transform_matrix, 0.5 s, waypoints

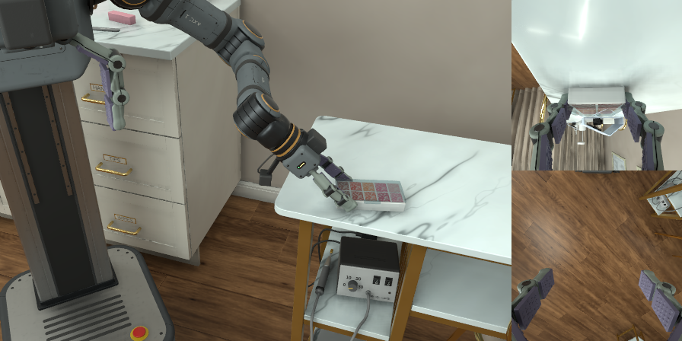R 611 6 647, 0 0 -100, 0 100 0, 106. L 435 495 316, 36 65 -67, -87 49 0, 64. Camera 1045 -8 881, -74 38 -56, 45 89 1
right matrix: -1.000 0.000 -0.004 0.611 0.000 1.000 -0.003 0.006 0.004 -0.003 -1.000 0.647; gripper: 0.106
left matrix: -0.332 -0.871 0.362 0.435 -0.581 0.491 0.649 0.495 -0.743 0.005 -0.669 0.316; gripper: 0.064

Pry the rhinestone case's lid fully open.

right matrix: -1.000 0.000 -0.003 0.611 0.000 1.000 -0.002 0.006 0.003 -0.002 -1.000 0.647
left matrix: -0.383 -0.822 0.422 0.363 -0.550 0.570 0.611 0.408 -0.742 0.002 -0.670 0.316; gripper: 0.059
